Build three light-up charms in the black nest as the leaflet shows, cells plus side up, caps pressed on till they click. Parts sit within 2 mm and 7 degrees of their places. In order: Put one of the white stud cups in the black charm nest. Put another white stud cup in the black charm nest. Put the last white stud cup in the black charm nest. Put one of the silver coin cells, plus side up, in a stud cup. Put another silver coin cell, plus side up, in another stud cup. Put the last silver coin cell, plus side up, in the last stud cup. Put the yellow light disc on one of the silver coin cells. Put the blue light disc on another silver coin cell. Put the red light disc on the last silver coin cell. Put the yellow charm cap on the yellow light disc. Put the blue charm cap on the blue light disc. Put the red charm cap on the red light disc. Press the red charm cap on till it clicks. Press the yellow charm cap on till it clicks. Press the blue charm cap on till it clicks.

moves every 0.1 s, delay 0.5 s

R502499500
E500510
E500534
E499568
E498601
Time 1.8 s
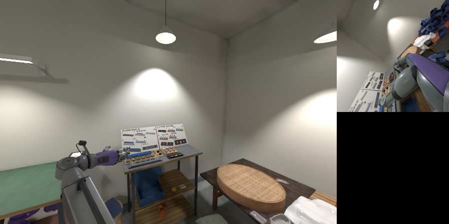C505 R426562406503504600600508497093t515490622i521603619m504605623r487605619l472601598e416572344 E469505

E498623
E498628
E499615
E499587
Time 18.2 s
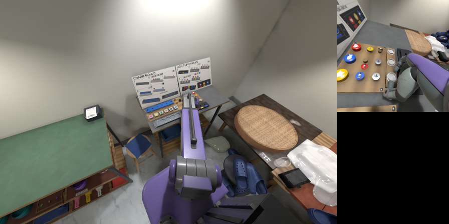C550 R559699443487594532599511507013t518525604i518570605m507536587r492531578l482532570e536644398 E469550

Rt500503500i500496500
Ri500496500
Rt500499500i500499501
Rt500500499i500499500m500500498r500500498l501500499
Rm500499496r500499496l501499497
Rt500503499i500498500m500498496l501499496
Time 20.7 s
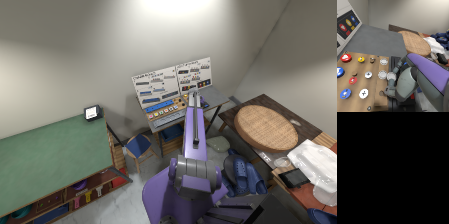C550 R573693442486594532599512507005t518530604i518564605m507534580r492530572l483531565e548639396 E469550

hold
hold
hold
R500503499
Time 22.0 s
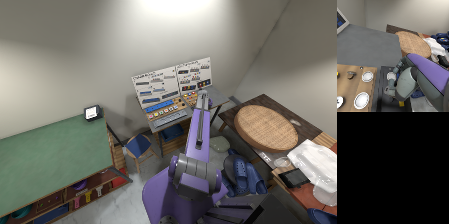C550 R589697440486594532599512507005t518530604i518564605m507534580r492530572l483531565e561643395 E469550

hold
Rt500501500
Rt500499500i500500499r500500501l501500500
Ri500501500r500500501l501500500
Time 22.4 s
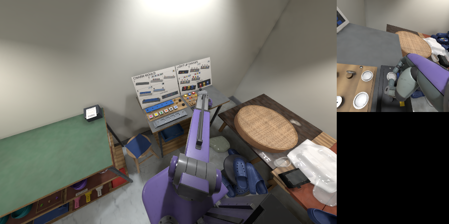C550 R589698440486594532599512507005t518530604i518564605m507534580r492530572l483531565e561644395 E469550

Rr500500499l499500500
Rt500499500i500502501r500500499l499500500
Rt500498500l500500501
Rt499496500i499505500m500500501r500500501
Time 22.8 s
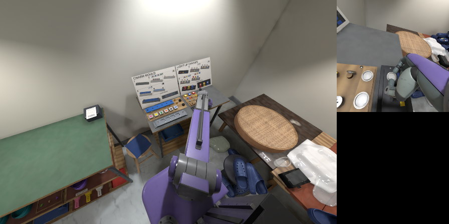C550 R589698440486594532599512507005t518530604i518564605m507534580r492530572l483531565e561644395 E469550

Ri499505500m500501503r500501502l500501502
Rt500498500i499505500l500501502
Ri499504500
R500498499
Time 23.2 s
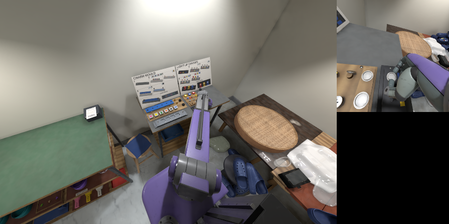C550 R589698440486594532599512507007t518528604i518565605m507534580r492530572l482531564e561644395 E469550

R500496499
R499493500i500500501
R497489501m500500502r499500502l500500502
R491488504i500498500m500501502
R481489509m500501503r499500502l500501502
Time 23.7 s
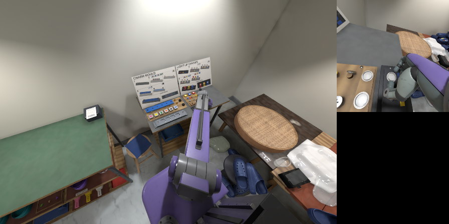C550 R589698440486594532599512507013t517525604i517570605m507535583r492531574l482532566e561644395 E469550

R469494515r500500502l500501502
R460498520
R462502519m499500501
R470504515
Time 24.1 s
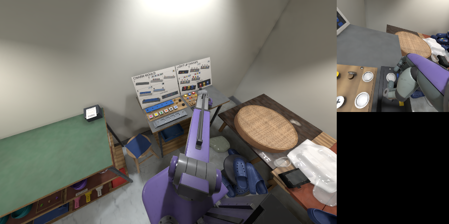C550 R588696440486594532599512507014t518525604i517572606m507535583r492531575l482532567e561642395 E469550

R483505508
R492504503l501500501
R498502500
hold
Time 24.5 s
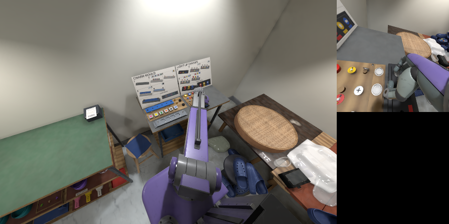C550 R579693445487594532599512506014t518525604i517570605m507536586r491531578l482533569e552640399 E469550

Rl500500501
hold
hold
R500503500
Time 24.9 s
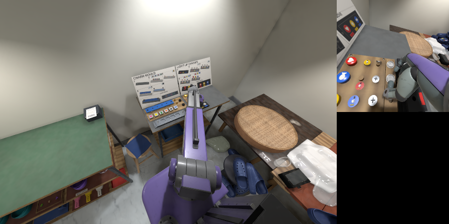C550 R570695449487594532599512506013t518525604i517570605m506536586r491531578l482533570e546642403 E469550

R500507500
R500508500
R500507499
R500505499
R500503499
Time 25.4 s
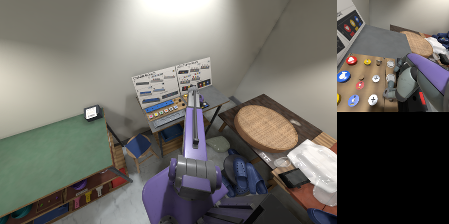C550 R570696449486594532599512507013t518525604i517570605m506536586r491531579l482532570e546642403 E469550

hold
hold
Rt500504500i500498501
Rt500505500i500496501
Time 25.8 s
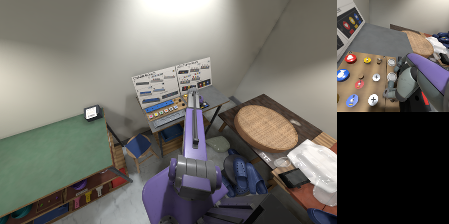C550 R570699449486594532599512507013t518525604i517570605m506536586r491531579l482532570e546644403 E469550

hold
Rt500503500i501496500
Rt500502500i501496500
Rt500502500i501496500
Rt500499499i500499500m500500499r500500498l501500499
Rm501499497r500499497l501499497
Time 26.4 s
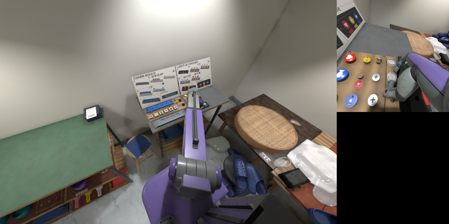C550 R570699449487594532599512507010t518527604i518568605m506536586r491531579l482532570e546645403 E469550

Rt500502498i500498499m501499496r500499496
Rt500503499m501498496r500499496l501499497
Rm500499496r500499496l501500498
Rl501500498
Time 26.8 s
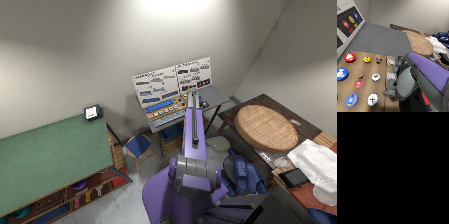C550 R570699449487594532599512507006t518530605i519564605m506536586r491531579l482532570e546645403 E469550

Rr500500497
hold
R500498500
R500494500
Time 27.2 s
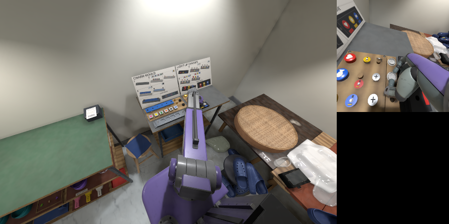C550 R570699449486594532599512507005t518530604i519564604m507535583r492530575l482531567e546645403 E469550

R501489499
R502485496
R505486488
R509489479
R514494471
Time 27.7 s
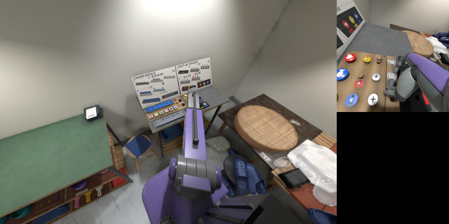C550 R570699449486594532599512507004t518530604i518564605m507534580r492530573l483531565e546645403 E469550

R516498467
R513503472
R509504481
R504504491
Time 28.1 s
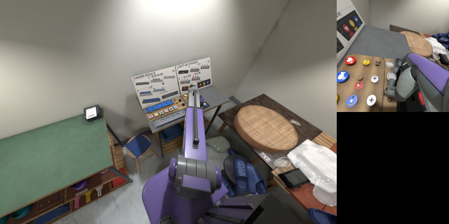C550 R571695447486594532599512507004t518530604i518564605m507534580r492530573l483531565e546641402 E469550

R502503496
hold
hold
hold
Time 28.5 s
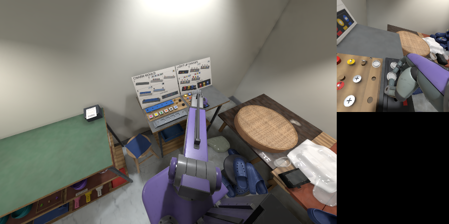C550 R576694437486594532599512507004t518530604i518564605m507534580r492530573l483531565e550640391 E469550

R500503500
R500505499
R500507499
R500505499
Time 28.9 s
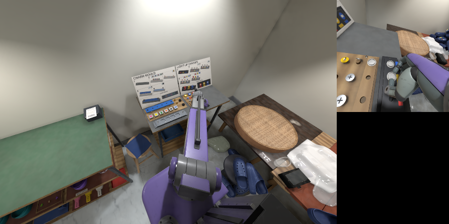C550 R577695434486594532599512507004t518530604i518564605m507534580r492530573l483531565e551641389 E469550

R500504500
R500502500
hold
R500500499
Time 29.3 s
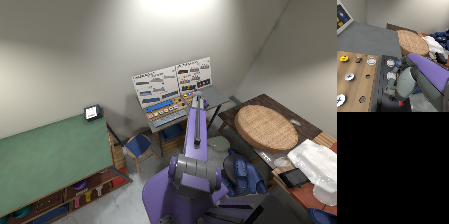C550 R577696434486594532599512507004t518530604i518564605m507534580r492530573l483531565e551642389 E469550

hold
hold
hold
Rt500501500i500498500
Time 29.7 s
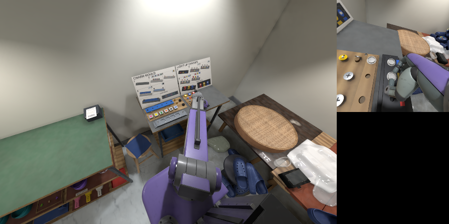C550 R578698434486594532599512507004t518530604i518564605m507534580r492530573l483531565e551643389 E469550

Rt499500500i500500501r500500501
Rt500499500i500501500r500500501
Rr500500499
Rt500498500i500501500r500500499
Rt500498500i500502500
Rt500496500i499505500m500500502r500500501l500500501
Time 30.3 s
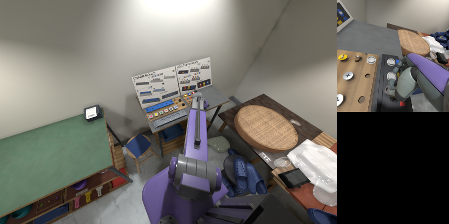C550 R578698434486594532599512507004t518530604i518564605m507534580r492530573l483531565e551644389 E469550

Rm500501504r500501502l500500502
Rm500501504r500501503
Rm500501503l500501502
R500499500l500501502
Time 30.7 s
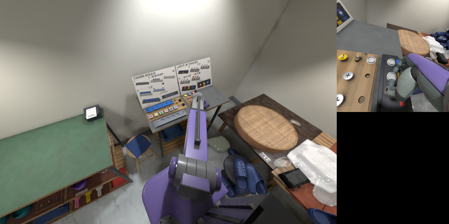C550 R578698434486594532599512507006t518529604i518565605m507534580r492530573l483531565e551644389 E469550

R500496500l500501502
R500492501
R500488502m500501501l500500502
R502487509m500501502r499500501
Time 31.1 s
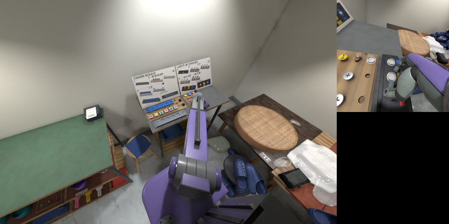C550 R578698434486594532599512507012t518525604i518570605m507535584r492531576l483531566e551644389 E469550

R504489521l500500502
R506494534
R508499544
R508502542l500501501
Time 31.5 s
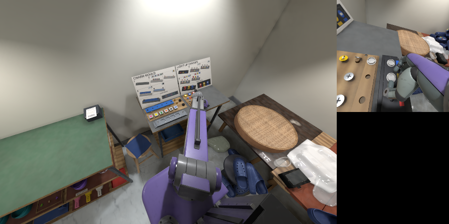C550 R578696434486594532599512507013t518525604i517570605m507535584r492531577l482532568e551643389 E469550

R506505532
R504505518
R502504507
hold
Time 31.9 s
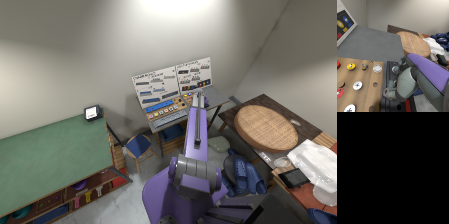C550 R579693443486594531599512507013t518525604i517570605m507536586r491531578l482532570e553640396 E469550

hold
hold
R499503500
R499507500
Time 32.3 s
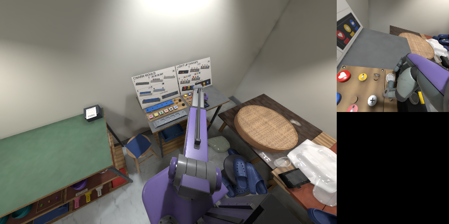C550 R581695454486594531599512507013t518525604i517570605m507536586r491531578l482532570e555641409 E469550

R500508499
R500507499
R500505499
R500504499
R500502499
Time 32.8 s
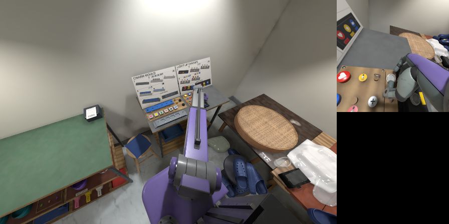C550 R581696455486594532599512507013t518525604i517570605m507536586r491531578l482532570e555642409 E469550

hold
hold
Rt500504500i500498501
Rt500505500i500497501
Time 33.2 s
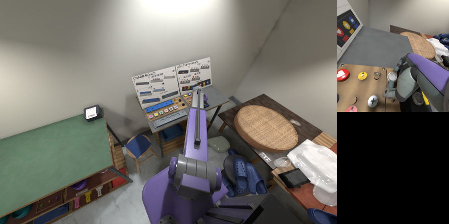C550 R581699455486594532599512507013t518525604i518570605m507536586r491531578l482532570e555645409 E469550

Ri500497501
Rt500503500i500496501
Ri500496500
Ri500496500
Rt500499499i500499500r500500499
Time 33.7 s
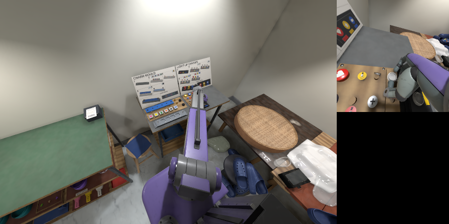C550 R582699455487594532599512507011t518527604i518569604m507536586r491531578l482532570e555645409 E469550

Rt500500499m500499497r500499497l501499498
Rt500503498i500498499m500498496r501499496l501499497
Rt500503499m500498496r501499496l501499496
Ri500498500m500499496r500499496
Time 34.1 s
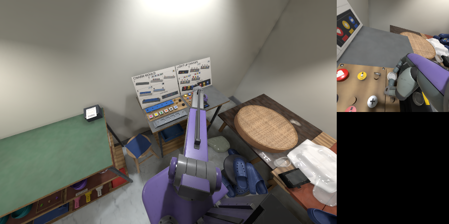C550 R581699455487594532599512507006t518530605i518564605m507536586r491531578l482532570e555645409 E469550

Rr500499497l501500498
Rr500500497
R500500500
R500498500
R500495500
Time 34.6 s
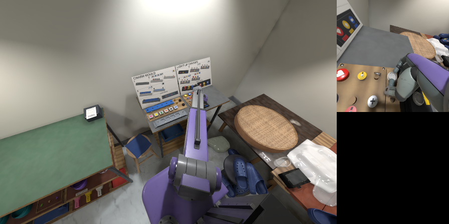C550 R581699455486594532599512507005t518530604i518564604m507534582r492530575l482531566e555645409 E469550

R499489498
R497485495
R492485487
R487488478
R479493465
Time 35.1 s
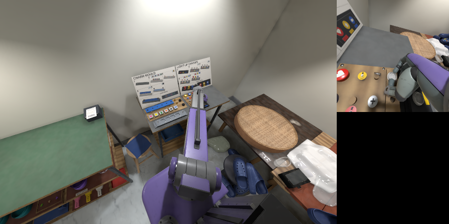C550 R581699455486594532599512507005t518530604i518565605m507534580r492530572l483531565e555645409 E469550

R474497455
R472500452
R475502457
R482503469
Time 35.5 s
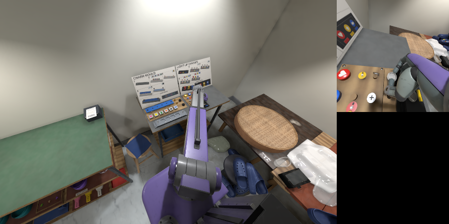C550 R580694452486594532599512507004t518530604i518565605m507534580r492530572l483531564e554641407 E469550

R488505479
R494504490
R497503496
hold
